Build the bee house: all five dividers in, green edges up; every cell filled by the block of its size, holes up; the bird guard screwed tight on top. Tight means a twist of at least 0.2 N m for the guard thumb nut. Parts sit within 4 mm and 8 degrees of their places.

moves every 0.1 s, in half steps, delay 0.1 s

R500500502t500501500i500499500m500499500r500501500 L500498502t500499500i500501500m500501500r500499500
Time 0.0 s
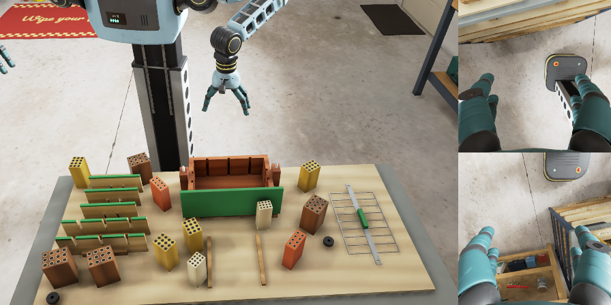C543 R329637491500600500599500483112t519434631i519566631m481566631r481434631e307575564 L500675493500600500401500517112t519566631i519434631m481434631r481566631e547593546

Rt500512500i500488500m500488500r500512500 L500484502t500488500i500512500m500512500r500488500
L500462502
Rt500511500i500489500m500489500r500511500 L498444502t500489500i500511500m500511500r500489500
Rt500511499i500490499m500490499r500510499 L499434504t500489500i500511500m500511500r500489500
Rt500511500i500489500m500489500r500511500 L499446504t500489500i500511500m500511500r500489500
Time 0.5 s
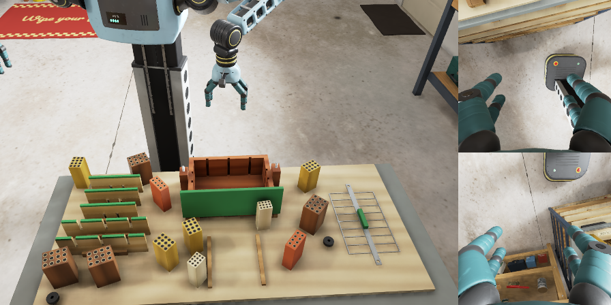C543 R329637491500600500599500483090t519447631i519553632m481553632r481447632e307575564 L500669492500600500401500517091t519553631i519446631m481446631r481554631e547591548

Rt500511500i500489500m500489500r500511500 L500468502t500489500i500511500m500511500r500489500
Rt500512500i500489500m500489500r500511500 Lt500491500i500511500m500511500r500489500
R500498502t500512500i500489500m500489500r500511500 Lt500496500i500504500m500504500r500496500
Rt500512500i500489500m500489500r500511500 Lt500497500i500504500m500504500r500496500
Rt500512500i500488500m500488500r500512500 Lt500497500i500504500m500504500r500496500
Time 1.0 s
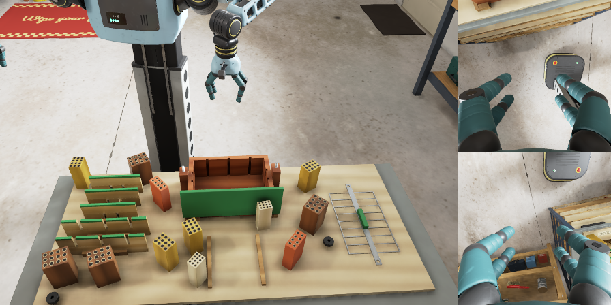C543 R329637491500600500599500483059t519464631i519539631m481539631r481461631e307575564 L500663492500600500401500517064t519540631i519459631m481459632r481541632e546589550

Rt500512500i500488500m500488500r500512500 Lt500490498i500515498m500515498r500485498
Rt500505500i500488500m500488500r500512500 L501498504t500496499i500506499m500506499r500494499
R499498504t500504500i500494500m500494500r500506500 L501498504t500502500i500498500m500498500r500502500
Ri500498499m500498499r500502499 L501498504
Rt500506499i500493498m500493498r500507498
